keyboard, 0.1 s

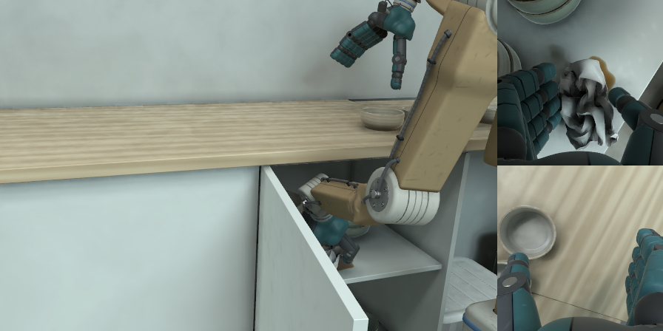R 344 142 1448, -43 90 -6, -68 -28 67, 156, tips 0 -96 181, 43 93 184, 14 93 184, -14 93 184, -43 93 184. L 241 623 1280, 24 81 54, 79 16 -59, 78, tips 0 58 180, 43 -45 184, 14 -45 184, -14 -45 184, -43 -45 184. Camera 1164, 1 29 96, 100 -3 0

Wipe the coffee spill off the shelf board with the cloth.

L> d16 w8 x15 little 0 -1 0
